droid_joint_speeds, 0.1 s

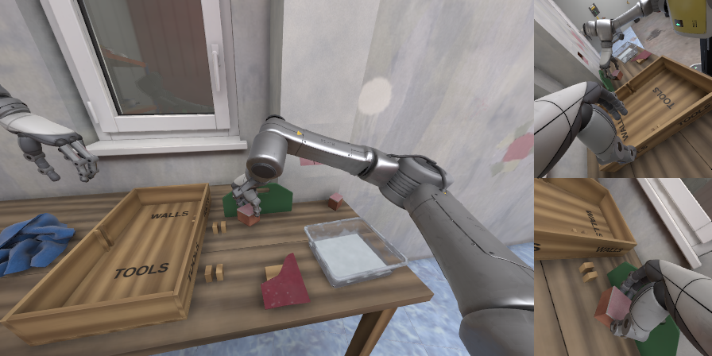R joints 85 46 -55 105 -114 85 -142, 595 -28 905, 11 -17 -98, 84 54 0, 44, tips 14 20 134, 25 79 135, 7 80 135, -11 44 65. L joints 102 80 -77 73 142 -97 -66, 606 405 1044, 0 0 -100, 3 100 0, 56, tips 13 -15 134, 25 -87 136, 7 -87 135, -11 -43 71. Torso joints 508. Base. Camera 147 -13 1237, 88 -14 -45, -15 -99 0

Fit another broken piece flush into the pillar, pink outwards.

[0.13, 0.04, 0.20, 0.20, -0.34, 0.37, 0.56, 0.72, 0.000, 0.000, 0.000, 0.000, 0.000, 0.000, 0.000, 0.000, 0.000, 0.000, 0.000, 0.000, 0.02, -0.02, 0.00, -0.04, 0.00, -0.03, 0.01, 0.46, 0.000, 0.000, 0.000, 0.000, 0.000, 0.000, 0.000, 0.000, 0.000, 0.000, 0.000, 0.000, -0.013, 0.000, 0.000, 0.00]
